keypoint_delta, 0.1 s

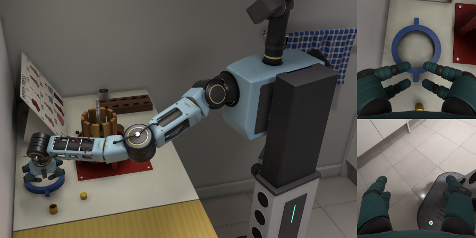R 536 1333 1456, 67 72 -20, -41 13 -90, 112, tips 19 -66 131, 19 66 131, -19 66 131, -19 -66 131. L -433 971 1188, -17 88 45, 94 0 35, 20, tips 19 19 110, 19 -17 109, -19 -18 109, -19 18 109. Base. Camera 1857, 2 52 85, 100 -3 0

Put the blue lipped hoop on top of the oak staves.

R500500500i500500500r500500500 L500500500504500502496500499t500506509i500499504m500500500r500500500 B500500500
